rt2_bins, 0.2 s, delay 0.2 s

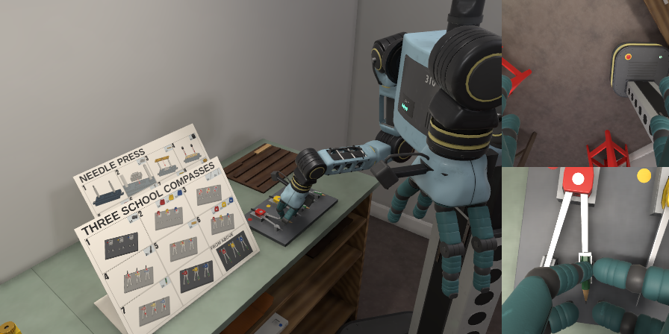R 387 -184 49, 27 -26 -93, -68 -73 0, 0, tips 1 -1 132, 19 13 106, -19 13 106, -19 -13 105. L 352 448 468, 0 0 -100, 0 -100 0, 112, tips 19 66 131, 19 -66 131, -19 -66 131, -19 66 131. Base. Camera 622 794 814, -12 -85 -51, -98 17 -5

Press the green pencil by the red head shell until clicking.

0 128 128 128 128 128 128 255 128 129 128 128 128 128 128 128 128 128 128 128 128 128 128 128 128 128 0 128 128 128 128 128 128 128 128 128 128 128 128 128 128 128
